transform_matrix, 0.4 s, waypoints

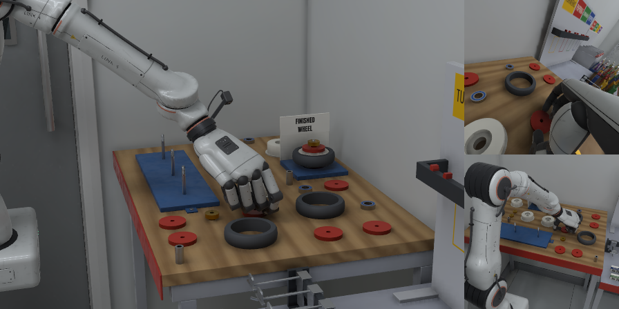R 637 -170 6, 24 12 -96, 45 -89 0, 30, tips 23 31 156, 23 102 158, 9 62 105, -14 57 94, -30 56 85. Base. Camera 220 -1579 590, 24 92 -30, 97 -26 -2
matrix: 0.857 0.453 0.243 0.637 0.437 -0.891 0.119 -0.170 0.271 0.005 -0.963 0.006; gripper: 0.030; thumb: 0.023 0.031 0.156; index: 0.023 0.102 0.158; middle: 0.009 0.062 0.105; ring: -0.014 0.057 0.094; little: -0.030 0.056 0.085
base: 0.000 0.000 0.000

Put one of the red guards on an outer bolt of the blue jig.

matrix: 0.858 0.452 0.244 0.637 0.437 -0.892 0.119 -0.169 0.272 0.005 -0.962 0.004; gripper: 0.029; middle: 0.009 0.062 0.106; ring: -0.014 0.058 0.094; little: -0.029 0.055 0.085
